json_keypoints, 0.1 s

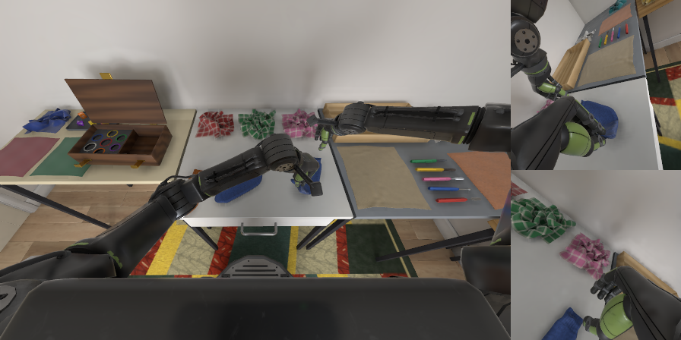R 562 -253 879, 0 0 -100, 100 -7 0, 38, tips 14 19 124, 22 74 127, 3 72 126, -13 72 122, -28 73 109. L 376 -148 891, 0 0 -100, -55 83 0, 0, tips 15 -37 126, 23 -48 125, 4 -48 126, -13 -47 122, -28 -49 109. Base. Head 0 55. Camera 95 -2 1362, 57 0 -82, 0 -100 0
{"right": {"points": [562.0, -253.5, 999.0, 533.0, -251.3, 879.0, 591.2, -255.4, 879.1], "thumb": [14.2, 19.5, 123.9], "index": [22.0, 73.6, 126.8], "middle": [3.2, 72.1, 125.7], "ring": [-12.6, 72.0, 121.9], "little": [-27.9, 73.0, 109.3]}, "left": {"points": [376.8, -148.3, 1010.8, 370.8, -139.8, 890.8, 381.8, -156.5, 890.8], "thumb": [14.7, -36.7, 125.6], "index": [22.6, -48.3, 125.0], "middle": [4.1, -48.1, 125.9], "ring": [-12.5, -46.7, 121.8], "little": [-27.6, -49.0, 109.2]}, "base": [0.0, 0.0, 0.000], "head": [-0.002, 0.961]}

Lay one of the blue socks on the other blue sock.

{"right": {"points": [552.1, -252.5, 989.3, 522.2, -249.1, 869.3, 581.9, -255.4, 869.3], "thumb": [14.4, 19.3, 124.2], "index": [21.4, 74.1, 126.2], "middle": [3.8, 74.0, 125.7], "ring": [-12.6, 74.1, 121.9], "little": [-27.9, 75.9, 109.2]}, "left": {"points": [376.9, -148.1, 1010.7, 370.9, -139.6, 890.8, 381.9, -156.3, 890.7], "thumb": [16.8, -59.2, 117.1], "index": [20.3, -37.9, 120.4], "middle": [4.6, -42.1, 122.9], "ring": [-12.5, -46.6, 121.8], "little": [-27.3, -49.1, 109.2]}, "head": [-0.004, 0.961]}
